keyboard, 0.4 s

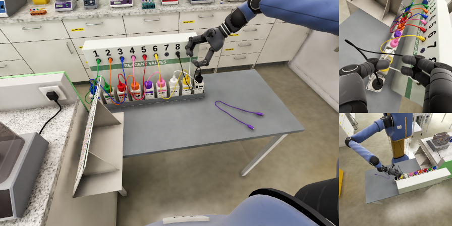R 104 447 725, -72 70 -4, -39 -36 85, 26, tips 0 -25 159, 15 23 160, -15 23 160. Base. Camera 1507, 0 77 64, 100 0 0

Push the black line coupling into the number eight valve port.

> a26 f4 w15 i7 q18 l13
